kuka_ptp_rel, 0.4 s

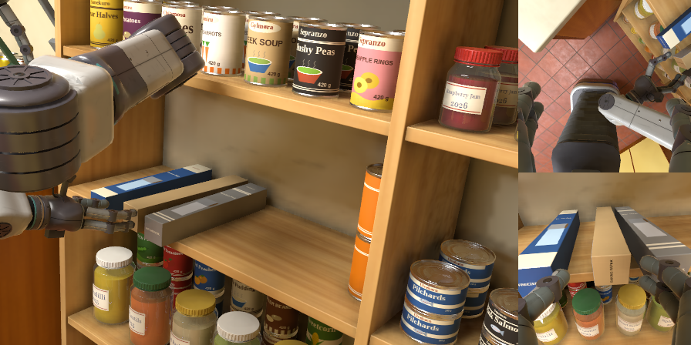R joints 114 24 -132 114 -143 116 53, 552 -287 842, 63 -74 -21, -76 -65 1, 73, tips 0 -46 146, 12 45 147, -12 45 147. L joints 153 0 -115 79 144 -84 153, 562 -61 1122, 0 0 -100, 0 -100 0, 126, tips 0 75 145, 12 -74 147, -12 -74 147. Torso joints 168. Camera -490 -424 1279, 94 -12 -31, -10 -99 9

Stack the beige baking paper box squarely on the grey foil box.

R: PTP_REL {A1 0.31, A2 -1.51, A3 -1.53, A4 -0.58, A5 0.72, A6 -0.24, A7 1.74}
R: GRIP(74.1)
L: PTP_REL {A1 0.33, A2 0.16, A3 0.12, A4 0.13, A5 0.07, A6 -0.13, A7 0.07}
SET_torso({t1 -1.5})
